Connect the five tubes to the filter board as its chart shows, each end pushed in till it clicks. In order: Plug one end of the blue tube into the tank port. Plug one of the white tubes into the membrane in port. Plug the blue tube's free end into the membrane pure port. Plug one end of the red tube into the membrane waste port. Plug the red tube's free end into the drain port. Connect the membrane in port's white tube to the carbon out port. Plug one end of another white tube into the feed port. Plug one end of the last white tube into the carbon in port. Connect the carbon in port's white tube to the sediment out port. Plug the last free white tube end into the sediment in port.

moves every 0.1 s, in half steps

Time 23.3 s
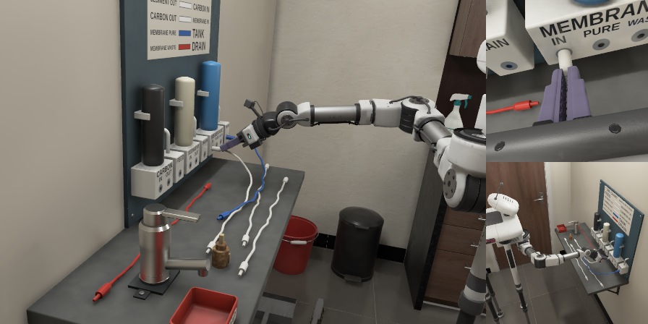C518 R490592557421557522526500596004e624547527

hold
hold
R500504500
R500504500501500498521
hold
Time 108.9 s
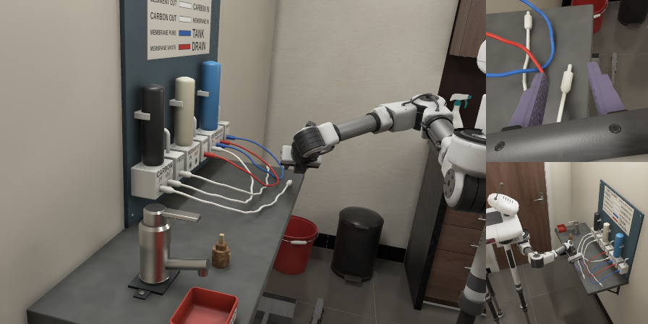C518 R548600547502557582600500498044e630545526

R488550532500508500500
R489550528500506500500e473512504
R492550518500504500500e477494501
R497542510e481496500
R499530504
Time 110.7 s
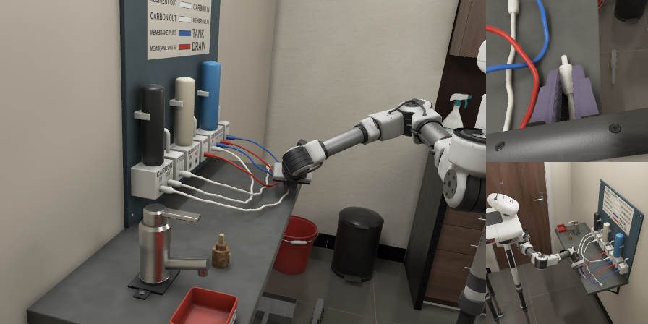C518 R545615554506557582600500493013e623549527

R490428484500474500500
R486402477500466500500
R483404474500462500500
R473416473500460500500e555476484
R463430471502460501500e545498491
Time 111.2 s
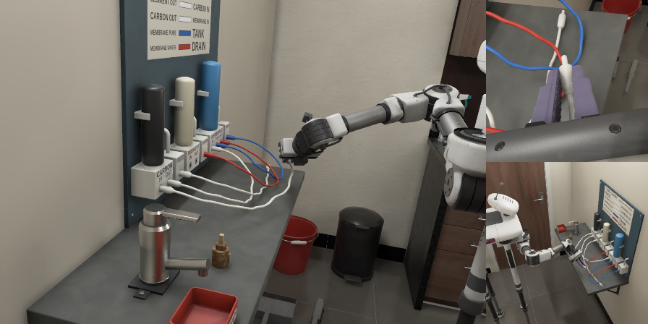C518 R540592547480558579597500524013e636537523

R455448471502460501500
R445462468500460500500
R439474468500460500500
R433484466499460502500
R431492465499460502500
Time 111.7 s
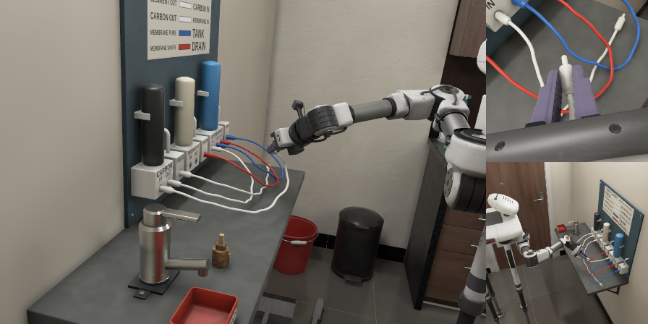C518 R526585539454558568583500556013e639538523

R429496465500460500500
R429498465500460500500e481508507
R428500462500458500500e477506505
R428500462500460500500e477508507
R428500462500460500500e473508506
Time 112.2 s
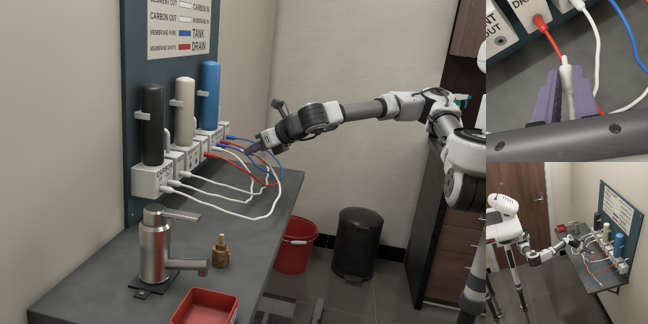C518 R509585530436558550561500579013e634540524

R427500464500460500500e468508507
R427504464500460500500e462512507
R425516472498464499500e457518509
R426528481498470499500e451520508
R437534493499478502500e454522506
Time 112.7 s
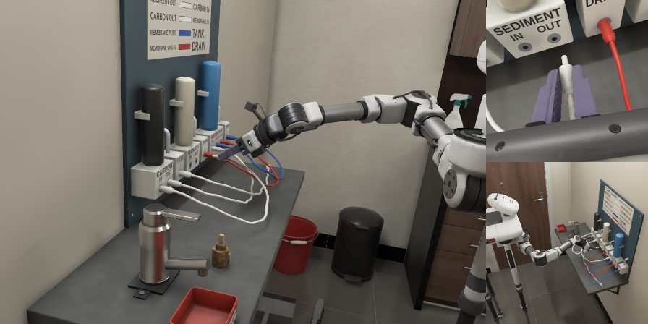C518 R491588522424559527533500594013e623543526

R452534499499486502500
R472522502500494500500
hold
hold
R502500501
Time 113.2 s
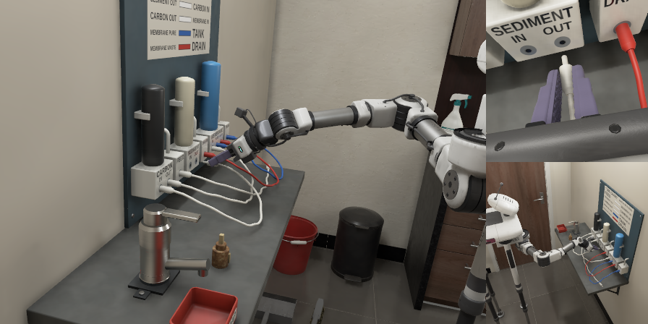C518 R484592522422559522527500596013e618546527

hold
hold
hold
hold
R486498504
R474498509
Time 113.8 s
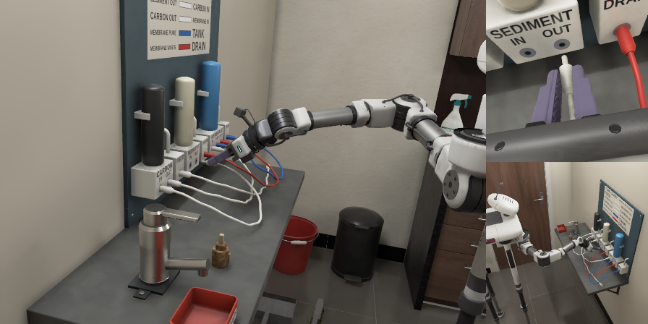C518 R482592523422558522527500596013e617546527

R474498509
R484500505
R489502503
R491504503
R491502503
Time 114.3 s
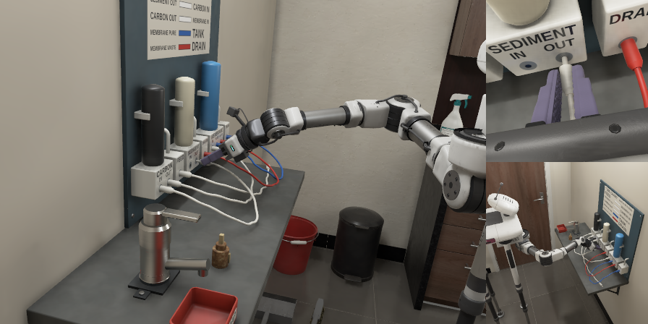C518 R478593524422558522527500596013e613547526

R489500503
R484500503
R479502506501500503500
R477502507
R477502507
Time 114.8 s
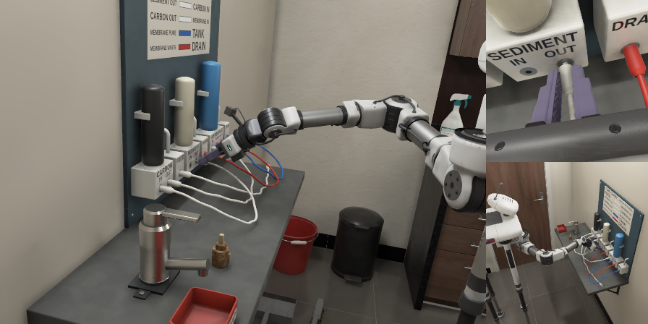C518 R477592524422559522527500596013e611548526

R472502508
R467504511501498504500
R465504510
R470504507
hold
R477504507
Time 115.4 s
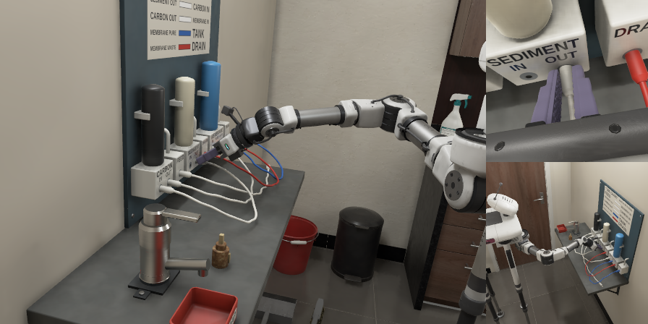C518 R475592525422559521526500597013e609548526

R491502503e498500499
R504500499501502503500
R507500498
hold
hold
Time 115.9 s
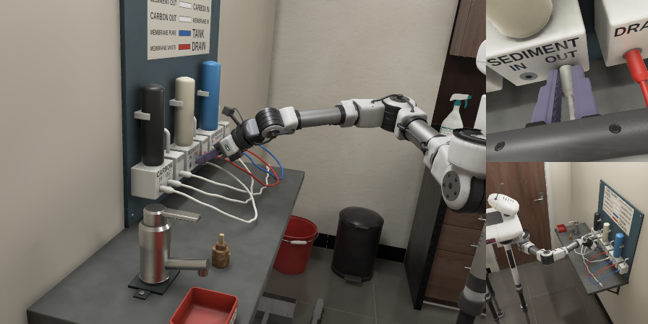C518 R475593525422558522527500596013e610547526

R505500497500500500512
hold
hold
hold
hold
R502498501
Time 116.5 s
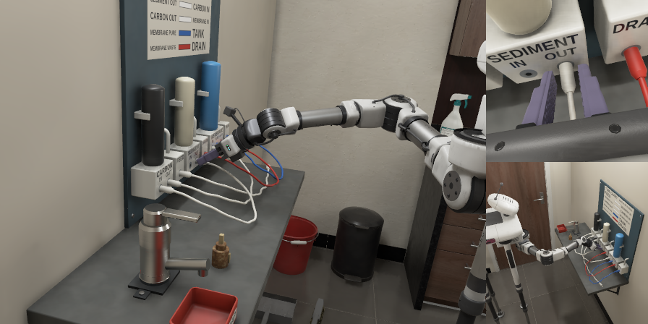C518 R476593524422558522527500596025e610547526

R504496499
R528478498500506500500
R557460499500514500500
R577456520500524500500
R580464544500532500507
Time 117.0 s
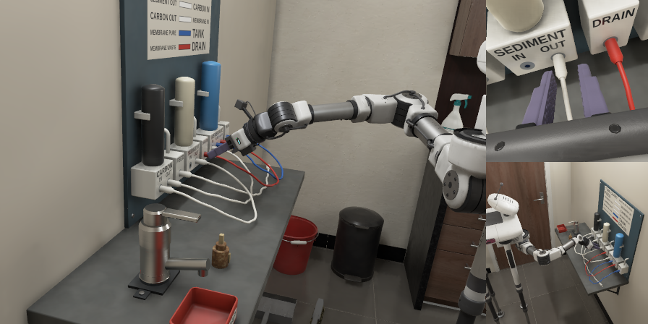C518 R486586525424558529535500594025e618543526

R570480569500538500500e546478494
R560492582500540500500
R554500587500540500500
R554502588498540499500
R554500588500540500500e513494498
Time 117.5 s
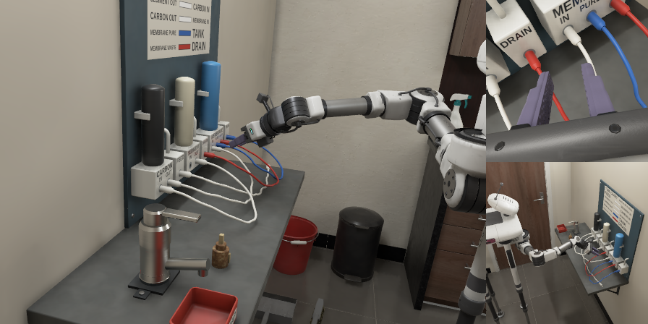C518 R500584543436558550562500579032e627541525

R556500587500540500500e509492497
R556502587500540500500e507494498
R556502587500540500500
R555500585500540500500
R555502583500540500500
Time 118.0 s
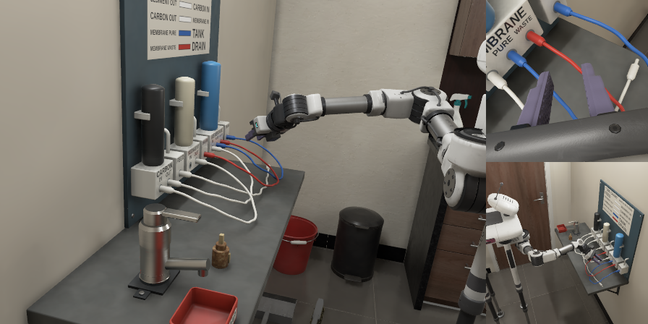C518 R515584568459558571587500550032e629540525

R555506583500540500500
R555512583500540500500
R554530580500538500500
R552550575501536498500
R541560557501528498500e481524507
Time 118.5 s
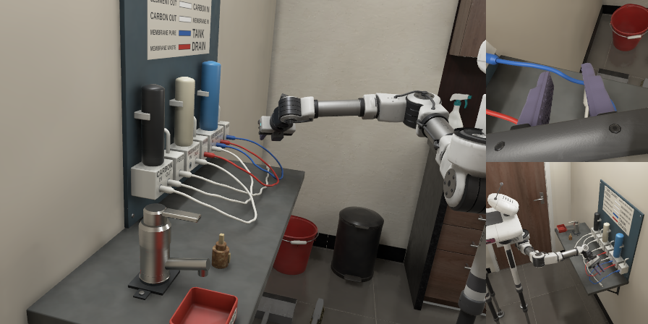C518 R529589589485558580598500518032e626544526

R526554536500520500500e484522505
R512532516
R503512505
hold
hold
R500500500
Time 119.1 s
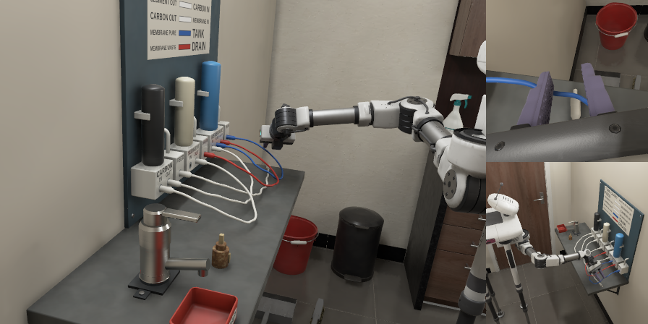C518 R532596594492557582600500509032e623547527

R499502504500500500493
R498510520500506500500
R493522536500508500500
R494544532500508500500
R498558514
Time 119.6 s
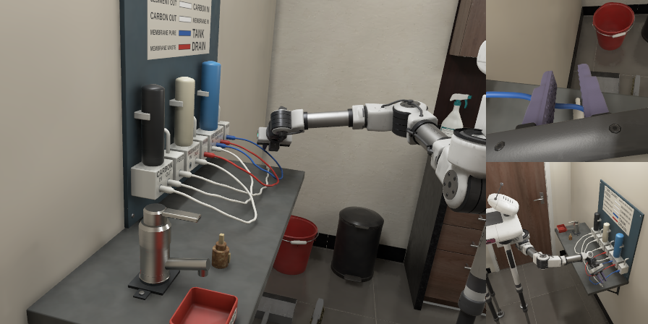C518 R531601599496557582600500505025e619551528

R501560484
R502552461
R501540452
R502530461
R501520477
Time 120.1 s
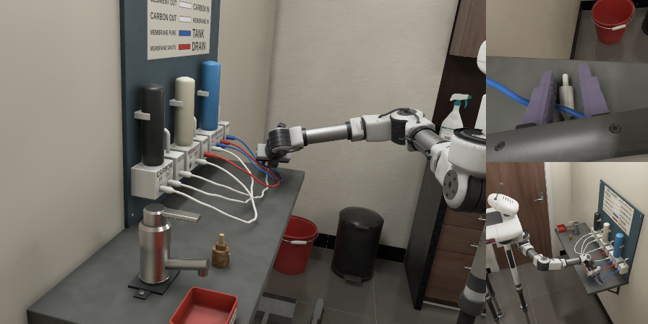C518 R531612591496557582600501505025e620556528

R503516490
R502514494499500497474
hold
hold
hold
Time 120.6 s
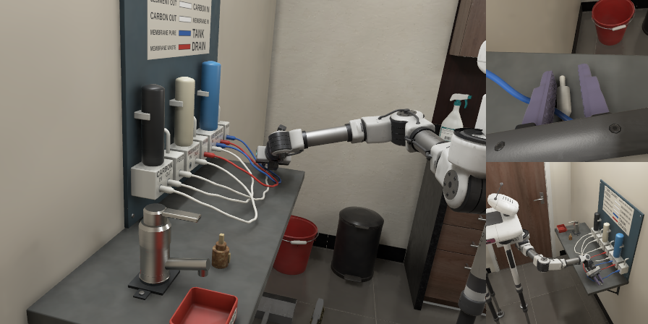C518 R531613590495556583600501505026e620557528

hold
hold
R503516499
hold
hold
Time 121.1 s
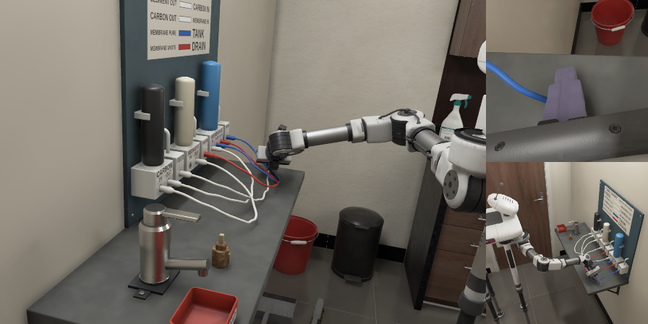C518 R532613590496556583600501505000e620557528

hold
R500494500486500498500
R501474498475498498534
R499464497467498498500
R500468494463500499500
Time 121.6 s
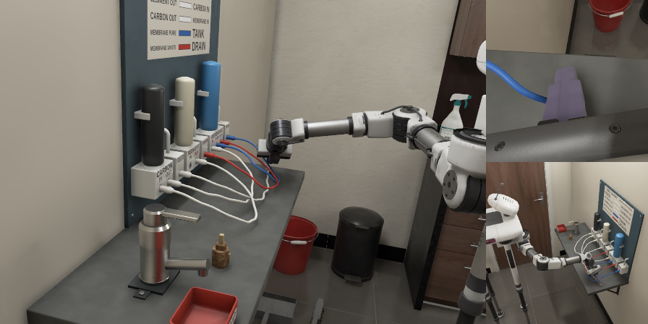C518 R532609590496567574600500505000e621554528

R497482491463500499500
R499492489466498500500
R501498492479498502500
R501500496489500501500
hold
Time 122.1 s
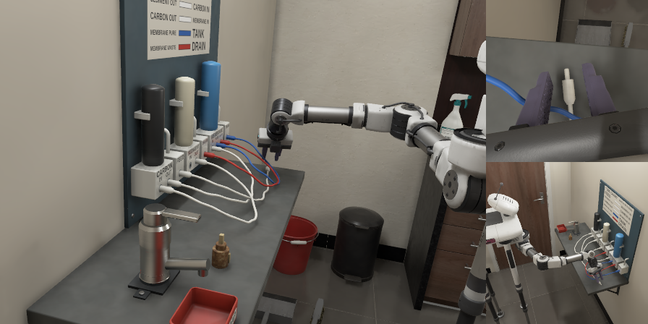C518 R532606588497582557600500505034e620553528

hold
hold
R495520488502506501496
R490540478503512499500
R490542480507510498500
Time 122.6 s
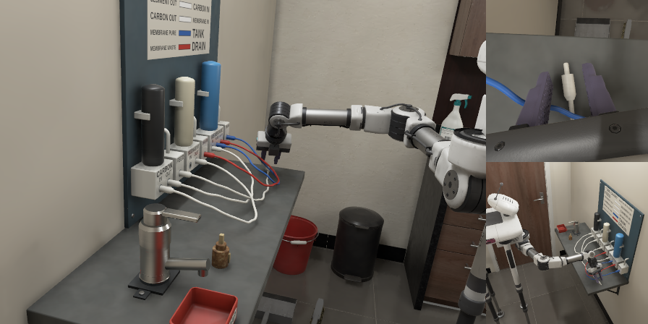C518 R531610586499582558600500501034e618554528

R495528494513504500500
R502516501521500500495
R501508503528500498497
R500504500530500499500
R500504500525500500500
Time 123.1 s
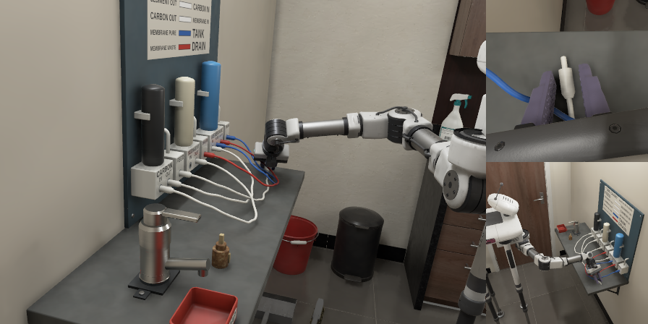C518 R530614585500570572600500500027e617555528

R503504499517500499500
R500502500
hold
R500502500498500499473
hold
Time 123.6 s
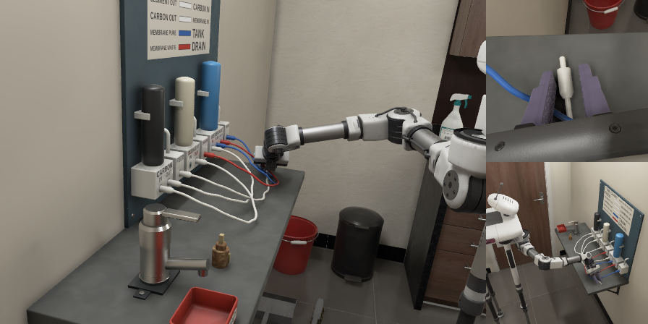C518 R530614585500564577600500500027e617556528

hold
hold
hold
hold
hold
hold
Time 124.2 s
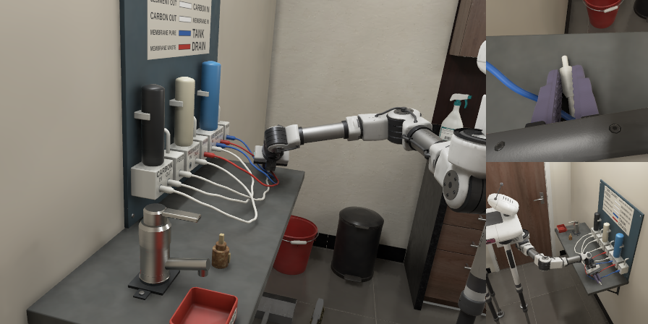C518 R530614585500564577600500499013e617556528

R531488489496494499500e539478498
R562476476492488499500
R587468463494484500500
R592474454496482501500
R593480446498480499500
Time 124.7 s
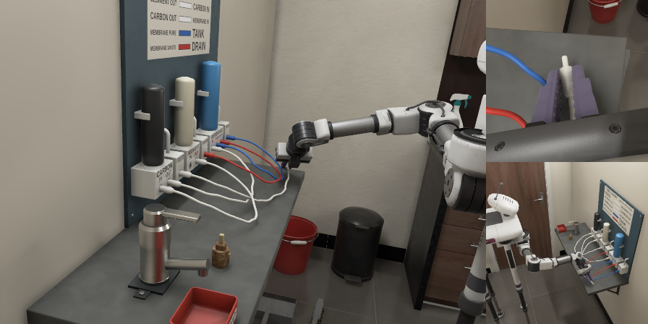C518 R548609577491568573599500511013e637549526

R586478439499478497500
R557468426501472498500e596460457
R520454416500468500500e570454459
R482444412500466500500
R454442414500466500500
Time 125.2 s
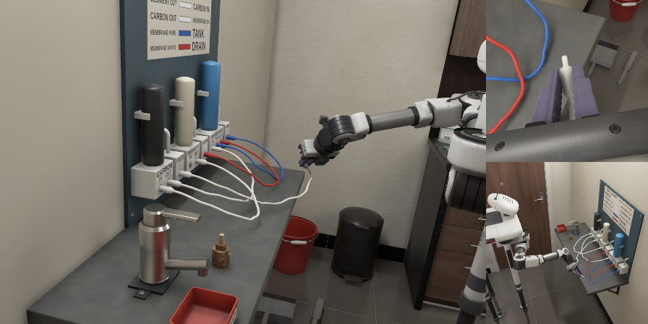C518 R555599557474568568593500536013e659540517

R434444416500466500500e487486500
R425448419500468500500e479508514
R417456423500466500500e462510519
R412466428500464500500e452498518
R402476433500464500500
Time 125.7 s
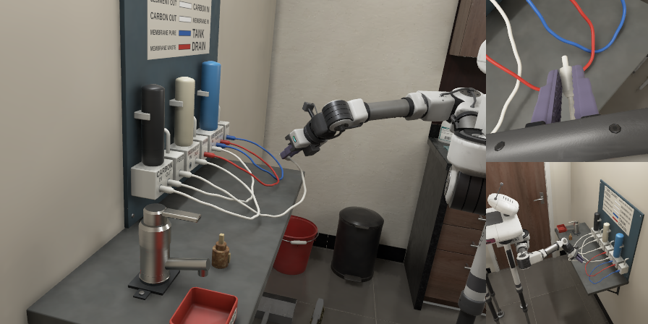C518 R536588537455568557579500562013e652538519

R398484438500464500500
R393490441500464500500
R395492441499464502500
R395492441499464502500
R394494443500464500500
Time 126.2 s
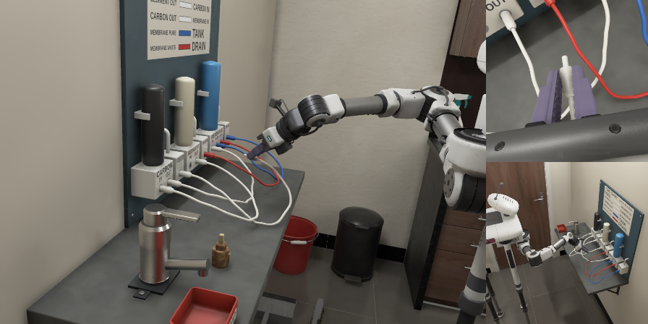C518 R512586523441568543558500581013e633539524

R394496443500464500500e418502507
R397502448499464502500
R410512461499468502500
R422526475500474500500
R436534490500480500500
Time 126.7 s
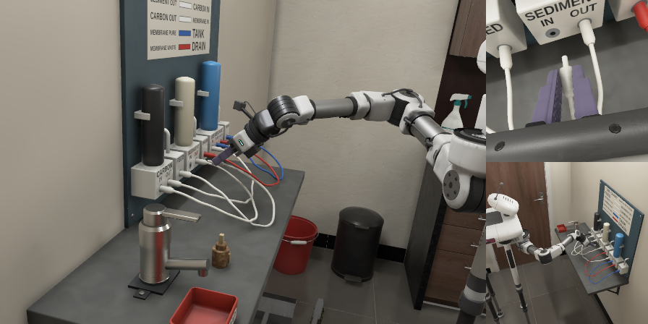C518 R486589511431569523531500595013e613543525

R451534497499484502500
R472522502
hold
R500500500500500500500
hold
R499498502
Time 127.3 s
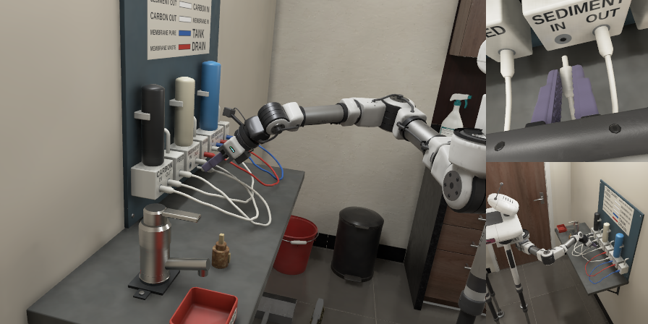C518 R481593511429568519526500597013e608547526

R487496506
R476494509
R474498509
R482502505
R491504503
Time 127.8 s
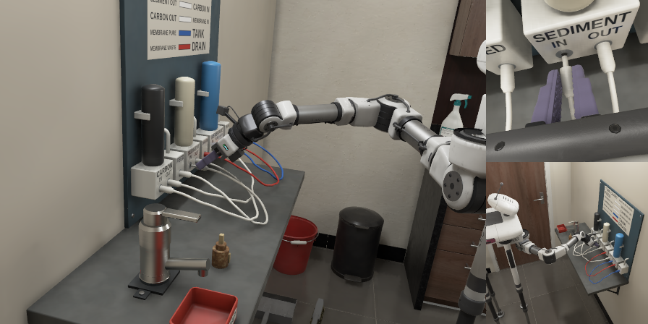C518 R476592513429568519526500597013e605547525

R492504504
R491502503
R486500504
R484502503
R486502504
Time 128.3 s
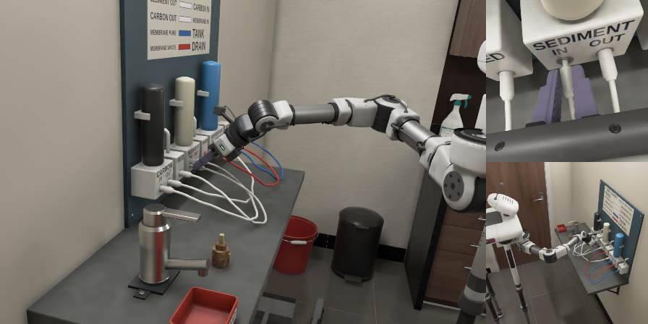C518 R474592514430568519526500597013e603548525

hold
hold
hold
R491502503
R487502502
R482502505
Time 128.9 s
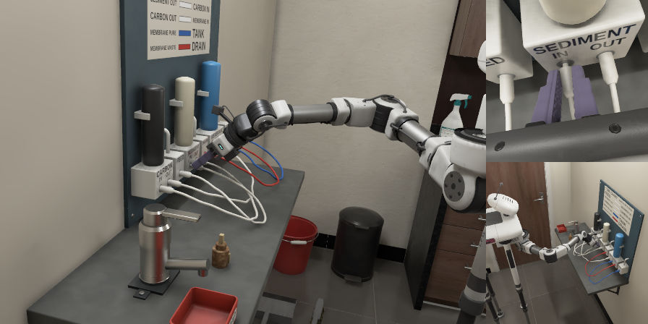C518 R473592514430569519526500597013e602548525

R477502505501500504500
R472504508
R465504510
R463504509502498507500
hold
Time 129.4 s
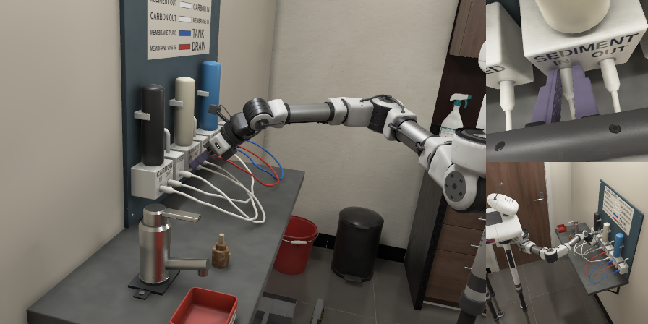C518 R472592514430569519526500597014e600548524

hold
R477504505
R491504503
R503502499501500504500
R507502498501500503500
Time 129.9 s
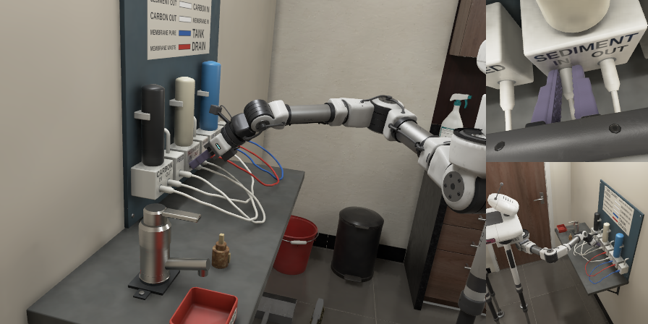C518 R472592514429568519526500597013e601548525

hold
hold
R505502497498500499512
hold
hold
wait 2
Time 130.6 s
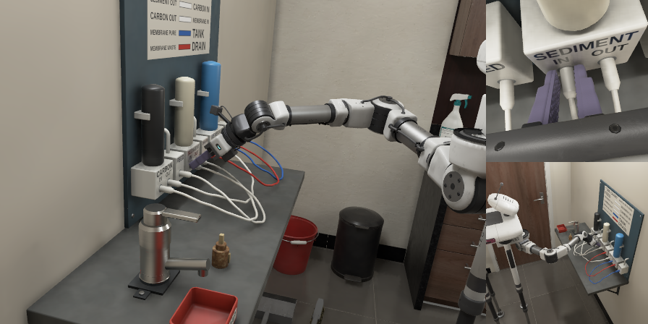C518 R472593514429568519526500597024e601549525

hold
R505496497e501490498
R526478491e523474499
R550458487500500500535e548464501
R568442484e561464500
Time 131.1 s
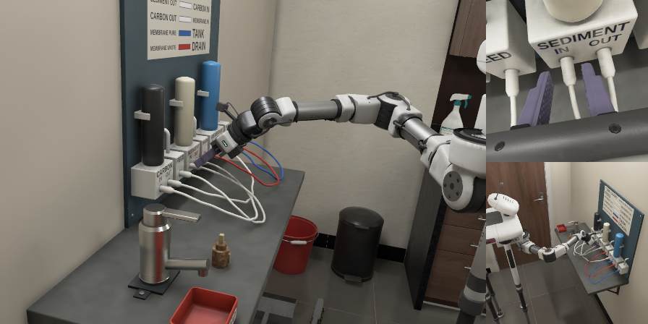C518 R476590513429568519526500597032e606544525

R575438482e570462497
R579432481501498498500
R585428483
R586426486
R586430486500500500500e578490491
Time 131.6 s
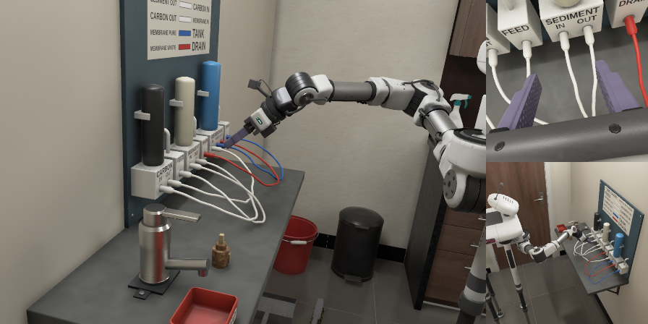C518 R498571509429568519526500597060e626535523

R573440488e561512499
R556454490e544514499
R531474495
hold
hold
